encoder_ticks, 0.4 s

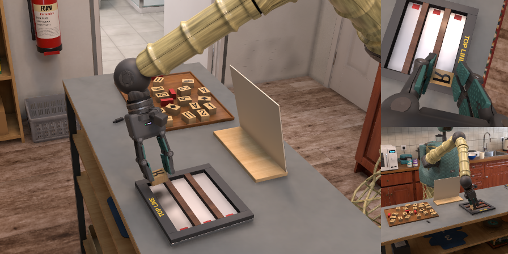R joints 125 -11 -28 83 57 -72 56, 847 -239 77, -6 43 -90, 99 -11 -12, 41. Torso joints 585. Base. Camera 1303 588 752, -47 -72 -51, -85 53 4
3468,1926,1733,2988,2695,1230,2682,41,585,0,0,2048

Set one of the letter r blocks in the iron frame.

3461,1929,1736,2989,2696,1238,2678,31,586,0,0,2048
